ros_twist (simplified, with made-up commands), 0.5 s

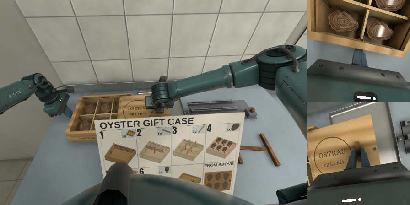R 541 -126 83, 49 -7 -87, -13 -99 0, 13. L 599 270 47, -3 -25 -97, -99 13 -1, 0. Base. Head -12 46. Camera 108 -17 576, 68 -14 -72, -21 -98 0

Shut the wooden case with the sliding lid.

right_twist: {linear: {x: 0.014, y: 0.122, z: 0.003}, angular: {x: 0.00, y: 0.00, z: 0.00}}
right_gripper: {position: 0.028}
left_twist: {linear: {x: 0.000, y: 0.000, z: 0.000}, angular: {x: 0.00, y: 0.00, z: 0.00}}
left_gripper: {position: 0.000}
cmd_vel: {linear: {x: 0.000, y: 0.000}, angular: {z: 0.000}}
head: {pan: 0.00, tilt: 0.00}
